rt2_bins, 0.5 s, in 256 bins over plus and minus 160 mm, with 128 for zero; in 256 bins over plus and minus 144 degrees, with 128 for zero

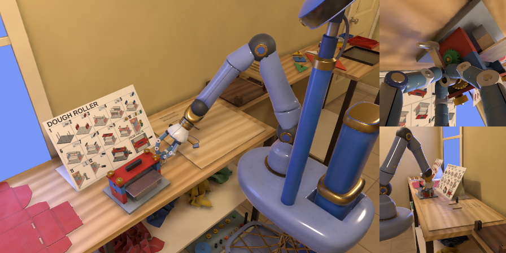R 407 368 88, 17 68 -71, -31 72 62, 10, tips 0 -10 144, 13 5 145, -14 5 145. Base. Camera -396 905 909, 62 -53 -58, -66 -75 -1

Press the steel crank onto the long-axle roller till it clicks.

0 128 130 128 128 128 128 255 128 128 128 128 128 128 128 128 128 128 128 128
